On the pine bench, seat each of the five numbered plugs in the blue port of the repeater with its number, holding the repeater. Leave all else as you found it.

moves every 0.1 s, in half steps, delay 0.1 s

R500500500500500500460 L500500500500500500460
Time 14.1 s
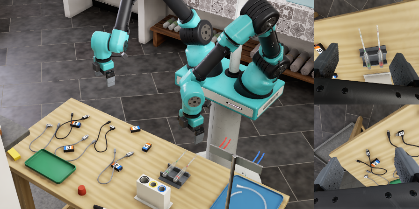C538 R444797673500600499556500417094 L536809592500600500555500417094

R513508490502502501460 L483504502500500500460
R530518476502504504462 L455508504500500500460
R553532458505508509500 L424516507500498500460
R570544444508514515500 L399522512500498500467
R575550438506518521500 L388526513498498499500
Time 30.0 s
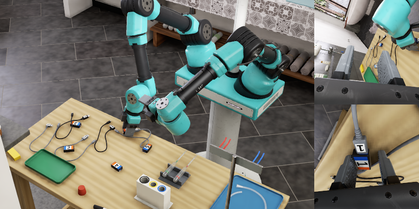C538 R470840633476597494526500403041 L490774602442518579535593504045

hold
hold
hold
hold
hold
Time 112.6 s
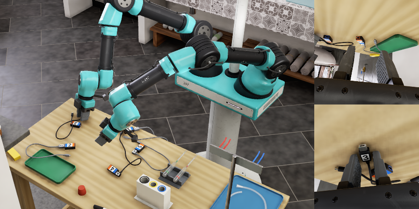C538 R416841659480597484560500420017 L448816595443580520466499406041

L512498492
hold
L500500500
R500492500
R500478500
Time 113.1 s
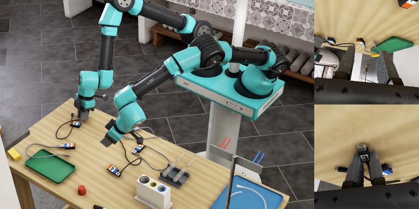C538 R416841659480597484560500420015 L451816593444580522464500407041

R508462499502496501500
R518450500502494501500
R542438493507482501500
R568428481514466502500
R581430471517448501500
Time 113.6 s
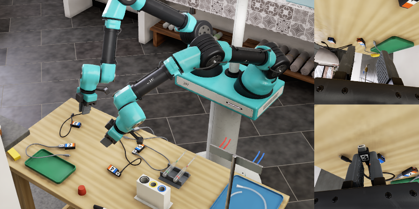C538 R422828657480597486568503427015 L451816593444580522464500407041

R581442468518438500500
R569452467517434496500
R552464468515434492500
R534478471510436491500
R522486474506436489500
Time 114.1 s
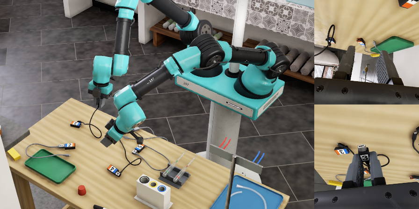C538 R440814649489599491597508477015 L451815593444580522464500407041

R511492483504456493500
R504496493500482497500
hold
hold
R500500500500500500500
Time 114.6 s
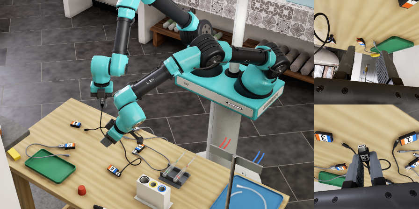C538 R442813646496599490600504503015 L451815593444580521464500407041

hold
R501500498
R498512483
R499526460500498500500
R501522436501480496500
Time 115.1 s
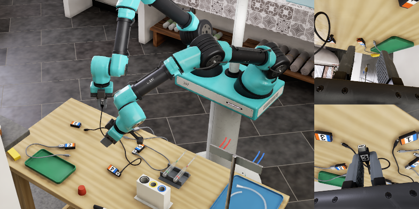C538 R442814645496599490600504503015 L451815593444580521464500407041

R505504416499458492500
R504498426493444489500
R502504444489436488500
R492526472485434487500
R483552496481436489500
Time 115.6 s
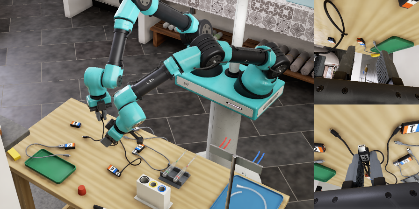C538 R442817626509599486588498547015 L451815593444580521464500407041

R468574523484454494500
R457588542491476498500
R457576545
R462552539
R478528523500500500500
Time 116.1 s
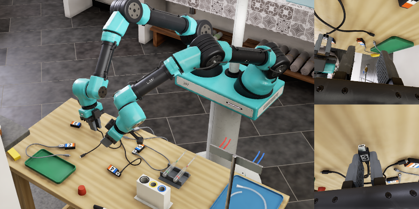C538 R434835633518597481572500570015 L451816593444580521464500407041

R491522508
R499514502
R500508500500500500517
R500502500
hold
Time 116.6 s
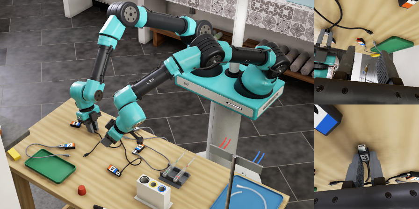C538 R431841636518596481571500570021 L451815593444580521464500407041

hold
hold
R499484502 L493502515500502500500
R497460503 L482506537500504500500
R489446507500498500500 L472514565500512500500
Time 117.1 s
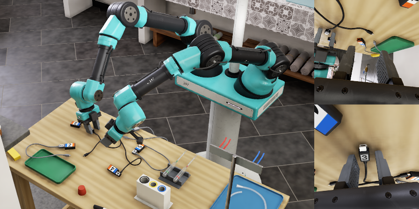C538 R431839636518597481571500570032 L450816594444580522464500407041

R480444512503494497500 L464520584500520500500
R454448521500482490500 L459526596498528499500
R428456531497470485519 L459526596498532499500
R417474535494466482500 L462536590500536497500
R418490533491464480500 L464546587501536498500
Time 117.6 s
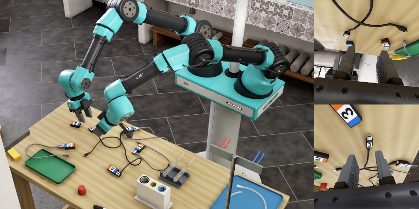C538 R419824642528595484559496581041 L440822619451581534443500418041

R429510529487466481500 L475548565500528500500
R434524526484468484500 L485544537500516500500
R449532520486474486500 L493530515500508500500
R470536511489484491500 L499512504
R486528504
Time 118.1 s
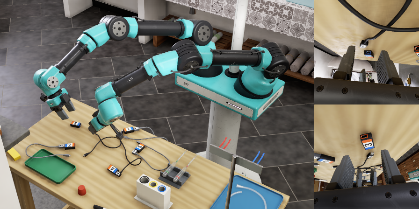C538 R402828648546588484535499594051 L435832631459581542429500430041

R496514502498498499500
hold
hold
R506502499500500500489 L491502511500504500490
R514508499 L478506523500508500500
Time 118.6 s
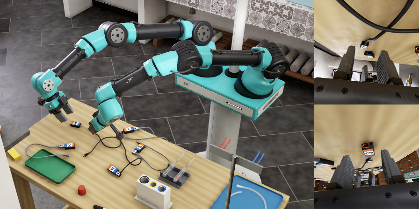C538 R401831649548586484532500595050 L435832632459581542428500430041

R524520496 L471514535500512500500
R528528495502502501500 L471520535500514500500
R521528497 L477524528500510500500
R510524498500500500500 L487526515
R504518498 L495520506
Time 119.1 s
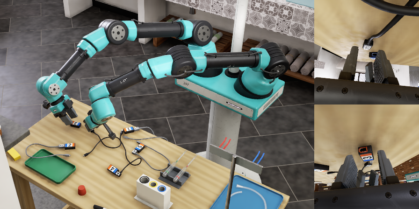C538 R406837648547587484532500595040 L428837640464581546422500438031

R504512498500500500491 L497512503502500501491
hold
hold
hold
R500500500500500500469 L500500500500500500478
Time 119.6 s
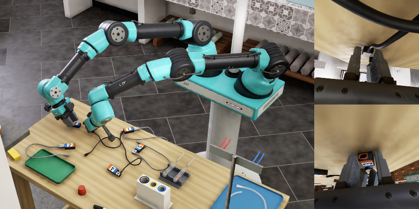C538 R407839648547587484532500595031 L428840640463581546422500438022

hold
hold
hold
R500498500 L500498500
R500488500 L500488500
R500476500 L500474500
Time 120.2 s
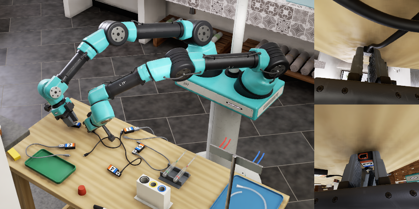C538 R407839648547587484532500595024 L428839640463581546422500438015

R497466500500502500500 L497458497498494499500
R493464502500504500500 L492450494497482497500
R479468503500516500500 L473448488498458499500
R472480503500526500500 L457460485500440500500
R486498498500520500500 L454486493500452500500
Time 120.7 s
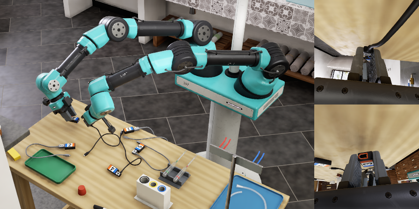C538 R404831648546587480540500592024 L424827638455582536437500422015

R506510492500510500500 L461506504500472503500
R511512493 L476512506500488503500
hold
R500500500
hold
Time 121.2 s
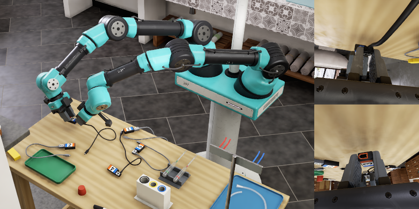C538 R404832647544587477546500589024 L417828639448581527453500412015

hold
L498510506
L498520512501498498500
L496520515
L494514511498500499500
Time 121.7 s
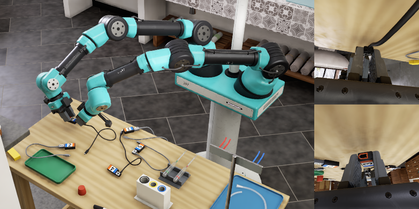C538 R404832647544587477546500589024 L417830640448581528454501411015

L495508506498500499500
hold
hold
hold
hold
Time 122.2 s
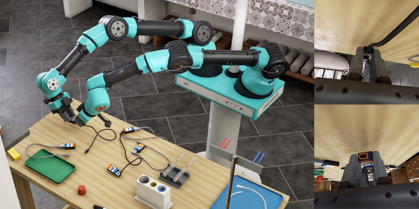C538 R404832647544587477546500589024 L416832641449582527454500411015

L500500503
L500500503500500503500
L499500502
L497500500
L494500501
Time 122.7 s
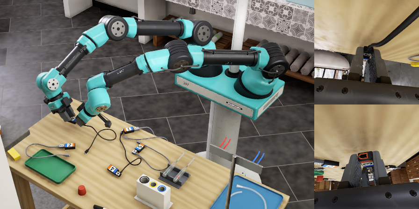C538 R404832647544587477546500589024 L416832642448581527454500411015

hold
L497498500
L500496503
L501498506
L501502506
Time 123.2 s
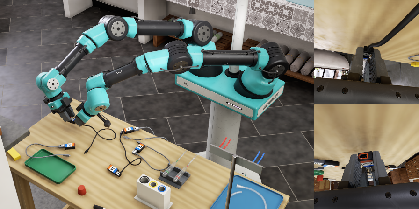C538 R404832647544587477546500589024 L415831642448581527454500411015

R500502500 L499504502
hold
L496500499
L494498501
L493498502
